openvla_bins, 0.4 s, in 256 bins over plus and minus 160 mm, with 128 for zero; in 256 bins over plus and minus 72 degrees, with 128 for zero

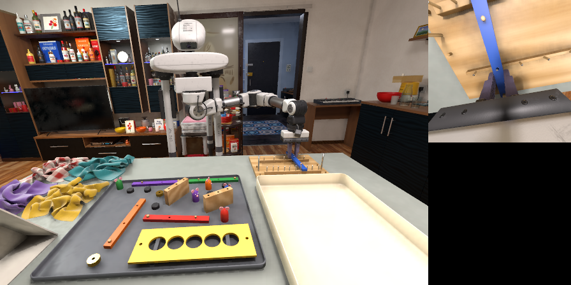R 370 61 910, 4 95 32, -100 3 3, 19. Base. Camera 411, -4 -94 -33

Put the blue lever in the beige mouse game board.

127 128 128 128 128 128 71 128 128 128
